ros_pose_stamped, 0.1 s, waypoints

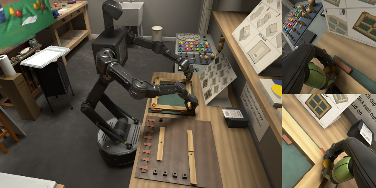R 614 -182 49, 0 0 -100, 94 33 0, 19, tips 15 31 124, 25 65 125, 6 65 125, -10 40 62, -21 40 56. L 608 174 50, -1 0 -100, -41 -91 0, 19, tips 16 -33 123, 24 -66 125, 6 -68 125, -9 -40 61, -21 -39 55. Base. Camera 470 -1186 926, -16 77 -61, 98 18 -3
right_pose: {position: {x: 0.6144, y: -0.1819, z: 0.0488}, orientation: {x: -0.579, y: -0.815, z: -0.001, w: 0.000}}
right_gripper: {position: 0.0191}
right_thumb: {thumb_x: 0.0147, thumb_y: 0.0310, thumb_z: 0.1238}
right_index: {index_x: 0.0245, index_y: 0.0650, index_z: 0.1251}
right_middle: {middle_x: 0.0060, middle_y: 0.0654, middle_z: 0.1248}
right_ring: {ring_x: -0.0100, ring_y: 0.0402, ring_z: 0.0619}
right_little: {little_x: -0.0210, little_y: 0.0403, little_z: 0.0557}
left_pose: {position: {x: 0.6085, y: 0.1744, z: 0.0501}, orientation: {x: -0.978, y: 0.208, z: 0.004, w: 0.000}}
left_gripper: {position: 0.0188}
left_thumb: {thumb_x: 0.0157, thumb_y: -0.0331, thumb_z: 0.1234}
left_index: {index_x: 0.0242, index_y: -0.0656, index_z: 0.1251}
left_middle: {middle_x: 0.0059, middle_y: -0.0682, middle_z: 0.1250}
left_ring: {ring_x: -0.0093, ring_y: -0.0399, ring_z: 0.0612}
left_little: {little_x: -0.0205, little_y: -0.0394, little_z: 0.0549}
base: {forward: 0.0000, left: 0.0000, turn_left: 0.000}

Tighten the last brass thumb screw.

right_pose: {position: {x: 0.6143, y: -0.1819, z: 0.0486}, orientation: {x: -0.704, y: -0.710, z: -0.002, w: 0.001}}
right_gripper: {position: 0.0041}
right_thumb: {thumb_x: 0.0167, thumb_y: 0.0437, thumb_z: 0.1199}
right_index: {index_x: 0.0228, index_y: 0.0562, index_z: 0.1226}
right_middle: {middle_x: 0.0060, middle_y: 0.0585, middle_z: 0.1228}
right_ring: {ring_x: -0.0099, ring_y: 0.0402, ring_z: 0.0589}
right_little: {little_x: -0.0205, little_y: 0.0403, little_z: 0.0543}
left_pose: {position: {x: 0.6084, y: 0.1745, z: 0.0501}, orientation: {x: -0.937, y: 0.349, z: 0.004, w: -0.001}}
left_gripper: {position: 0.0038}
left_thumb: {thumb_x: 0.0158, thumb_y: -0.0419, thumb_z: 0.1204}
left_index: {index_x: 0.0230, index_y: -0.0584, index_z: 0.1231}
left_middle: {middle_x: 0.0060, middle_y: -0.0621, middle_z: 0.1232}
left_ring: {ring_x: -0.0104, ring_y: -0.0400, ring_z: 0.0586}
left_little: {little_x: -0.0205, little_y: -0.0394, little_z: 0.0529}
base: {forward: 0.0000, left: -0.0003, turn_left: 0.000}
